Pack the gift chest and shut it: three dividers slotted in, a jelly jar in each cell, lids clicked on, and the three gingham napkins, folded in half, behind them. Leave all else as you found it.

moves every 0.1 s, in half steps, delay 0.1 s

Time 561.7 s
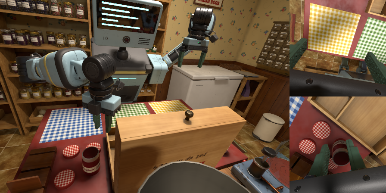C527 R470588344500600501593500464032e403550376 L562543423500600500406500467110e584514491

R448500450499536501500
R447500451499536501500
R447500451500536500500
R447502451500534500500
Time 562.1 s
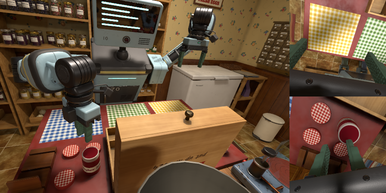C527 R459588333500600500579500439032e398551376 L562543422500600500406500467110e584514491

R447502451500534500500
R447502451500536500500
R448502450499536501500
R447504451499534501500
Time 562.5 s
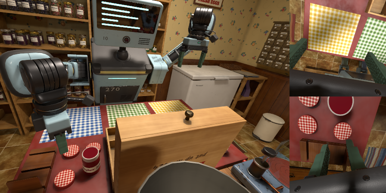C527 R445589321500600501557501418032e396552376 L562543423500600500406500467110e584514491

R444512451499532499500
R444528454499530499500
R449546461500524500500
R458560472500516500500
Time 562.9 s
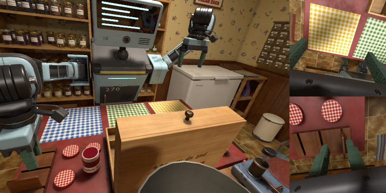C527 R435592312501600500538500407032e396554376 L562543423500600500406500467110e584514491

R477568484499508501500e483524498
R493566493
R500550500
R500534500
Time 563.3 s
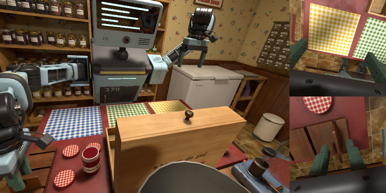C527 R429607308500600500531500405032e392561375 L562543422500600500406500467110e584514491

R500516500
hold
hold
R501500501500500500468
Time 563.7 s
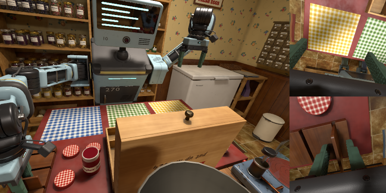C527 R429611308500600500531500405032e392562375 L562543423500600500406500467110e584514491

hold
hold
hold
hold
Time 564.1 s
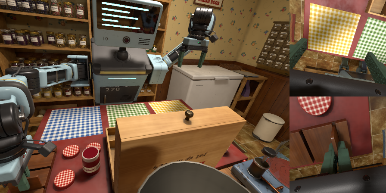C527 R429611308500600500531500405004e392562375 L562543423500600500406500467110e584514491

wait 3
R500484500
R500468500
R501448501
R500436506
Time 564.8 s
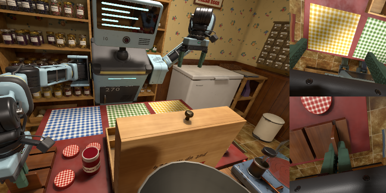C527 R429606308500600500531500405004e392560375 L562543422500600500406500467110e584514491

R500436530500492500500
R498444555500486500500
R499454572500482500500
R503464582501478499500
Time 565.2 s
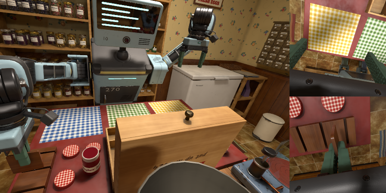C527 R429593316500600499537499407004e387554377 L562543422500600500406500467110e584514491

R511474576503472500500
R519482562501470501500
R530492547501468501500
R535498535501464499500
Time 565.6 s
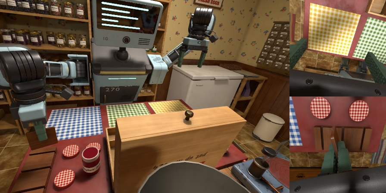C527 R432587331500600499556500417004e377552381 L562543423500600500406500467110e584514491

R539500531501464499500
R539500531500464500500e514490497
R539502531500464500500
R539500531500464500500
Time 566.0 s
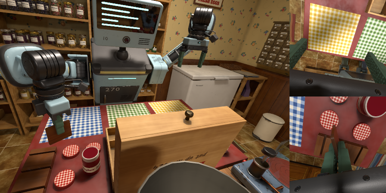C527 R442587339500600500579500439004e380551380 L562543423500600500406500467110e584514491

R539500531500464500500
R539500531500464500500
R539500531500462500500
R539500531501464499500
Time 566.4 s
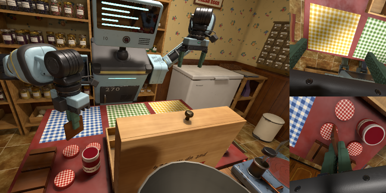C527 R450587345500600500592500460004e383551379 L562543422500600500406500467110e584514491

R538500530501464499500
R537500531500464500500
R539500531500464500500
R539500531500464500500
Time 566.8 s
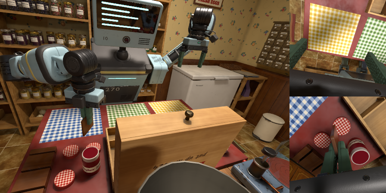C527 R458587352500600500599500487004e388551378 L562543422500600500406500467110e584514491

R539500531500464500500e527490498
R541500530500466500500
R554502530500470500500
R568506530500474500500
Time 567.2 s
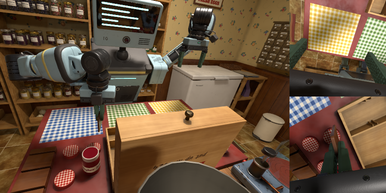C527 R469587359500600500599500517004e397550377 L562543423500600500406500467110e584514491

R580510528500478500500
R583512528500482500500
R569522523499488499500
R547530514499492499500
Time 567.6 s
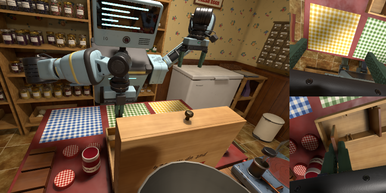C527 R485589365500600500595500530004e409550376 L562543423500600500406500467110e584514491

R524532506
R509528502
R501518501
hold
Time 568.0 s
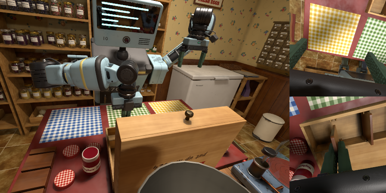C527 R490596366500600500595500532004e414553375 L562543422500600500406500467110e584514491

hold
hold
R499502499
R499504501500498500500
R499508501
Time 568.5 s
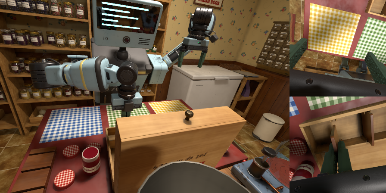C527 R489597366500600500595500532004e414554375 L562543422500600500406500467110e584514491

R499510501
R499510501
R500510503501500501500
R500512503
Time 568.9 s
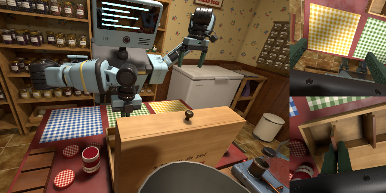C527 R489599367500600500594500533004e414555375 L562543422500600500406500467110e584514491

R499512501
R500510500e494500500
R500512500e497500500
R500514497e499506499
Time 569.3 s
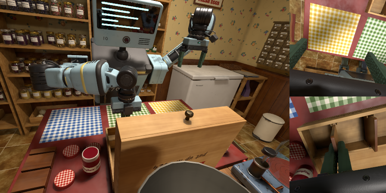C527 R489601367500600500594500533004e414555375 L562543423500600500406500467110e584514491

R501516496e499506499
R501512496
R500512497499500499500
R500512497
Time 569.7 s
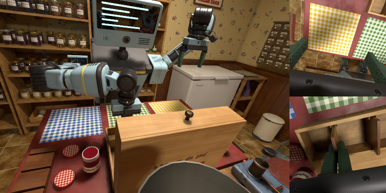C527 R489603367500600501594500533004e414556374 L562543423500600500406500467110e584514491

R501514496
R501514496
R501512496
R501512496
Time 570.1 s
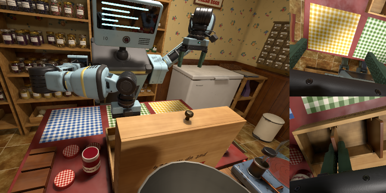C527 R489606367500600501594500533004e413558374 L562543423500600500406500467110e584514491

R501514496
R501514496
R501512496
R501512496
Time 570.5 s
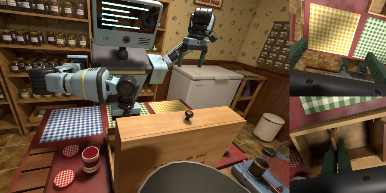C527 R489608367500600501594500533004e413559374 L562543423500600500406500467110e584514491

R501514496
R501514496
R501514496
R501500499
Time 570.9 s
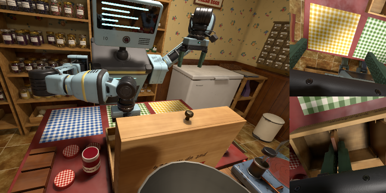C527 R489610367500600501594500533004e413560374 L562543423500600500406500467110e584514491

R500500497
hold
hold
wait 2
R501500496500500500540
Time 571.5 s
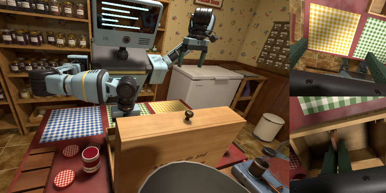C527 R489610367500600501594500533004e413560374 L562543423500600500406500467110e584514491

R501500496500500500540
R500502497500500500540
R500500500500500500540
R500498500500500500540
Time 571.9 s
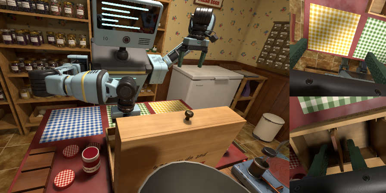C527 R489611367500600501594500533043e413560374 L562543422500600500406500467110e584514491

hold
hold
hold
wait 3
R500488500
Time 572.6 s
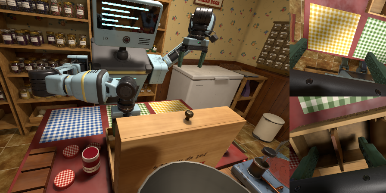C527 R489610367500600501594500533075e413560374 L562543423500600500406500467110e584514491

R500470500
R501450501
R499438501500502500500
R491440492499512501500
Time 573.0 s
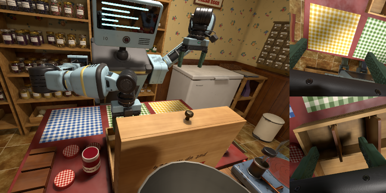C527 R489602367500600501594500533075e413557374 L562543422500600500406500467110e584514491

R485450484499522501500
R481462477500530500500
R476470473499534499500
R479482473499536499500
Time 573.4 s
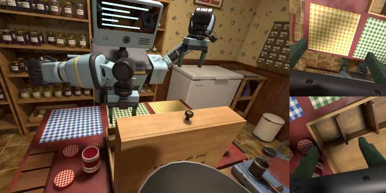C527 R486592363500600500599500515075e412552375 L562543423500600500406500467110e584514491

R480490471500536500500
R483496471501536501500
R483498471500536500500e493490502
R483500471500536500500
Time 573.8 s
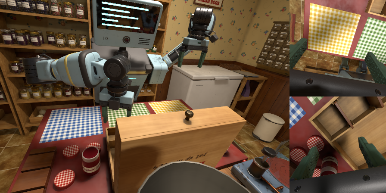C527 R481590356500600500599500484075e409550376 L562543422500600500406500467110e584514491

R482500470500536500500
R482502470500534500500
R485500469500534500500
R486500471500536500500
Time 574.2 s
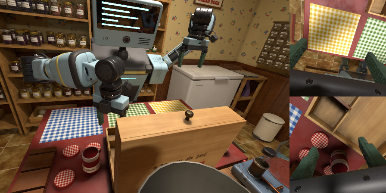C527 R477590350500600500592500461075e407549376 L562543422500600500406500467110e584514491

R483500471499536501500
R483500471499536501500
R483500471500536500500
R483500471499534499500
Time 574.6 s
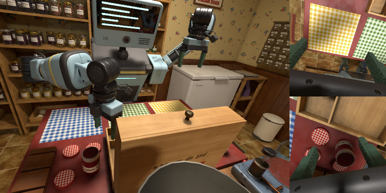C527 R473590343500600500575500434075e406550376 L562543423500600500406500467110e584514491

R482500470499534499500
R482498470500536500500
R483500471500536500500
R483500471500536500500
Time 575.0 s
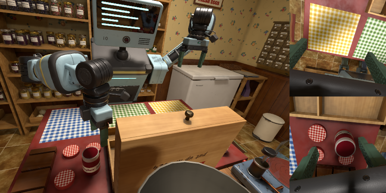C527 R470590337500600500558500418075e406550376 L562543423500600500406500467110e584514491

R483504471500534500500
R485522472500530500500
R488544475500522500500
R494560483500512500500
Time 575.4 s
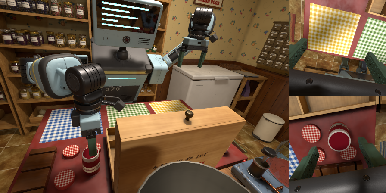C527 R466593331500600500536500407075e406551375 L562543423500600500406500467110e584514491

R498566493e491524495
R500556500
R500536500
R500518500
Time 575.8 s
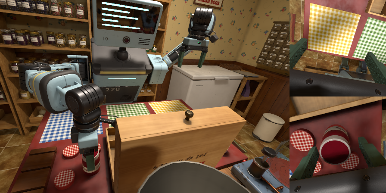C527 R466607329500600500533500406075e404557374 L562543423500600500406500467110e584514491

R500506500500502500500
hold
hold
R500500500500500500465
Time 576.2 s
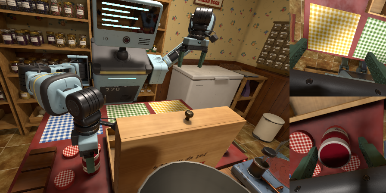C527 R466607329500600500532500405075e404557374 L562543423500600500406500467110e584514491

hold
hold
hold
hold
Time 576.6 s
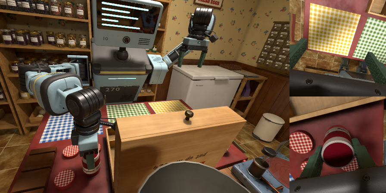C527 R466607329500600500532500405052e404557374 L562543423500600500406500467110e584514491

R500500500
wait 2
R500488500
R500474500
R501454501
R500442503
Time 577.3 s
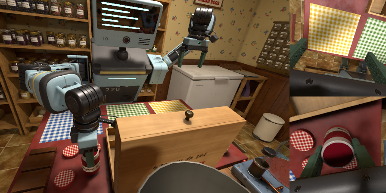C527 R466604329500600500532500405052e404556374 L562543422500600500406500467110e584514491

R503432508
R506430517500498500500
R510434531
R514446543
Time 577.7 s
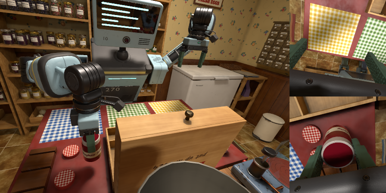C527 R467589332500600500533500406052e406550376 L562543422500600500406500467110e584514491

R521466557
R527484565
R530494568
R531496570e500484506
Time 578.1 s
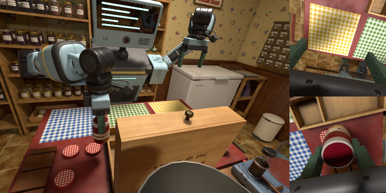C527 R472583345500600499533499406052e405546377 L562543422500600500406500467110e584514491

R531496572
R530496568
R523506554
R517514540
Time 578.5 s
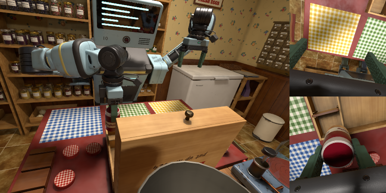C527 R479583361500600499533499406052e406543378 L562543423500600500406500467110e584514491

R509520522
R503520508
R501512501
hold
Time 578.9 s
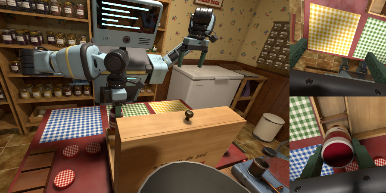C527 R480587364500600500533500406052e406544378 L562543422500600500406500467110e584514491

R500498500
hold
R500500500
R500506500
R499512501
R497522500
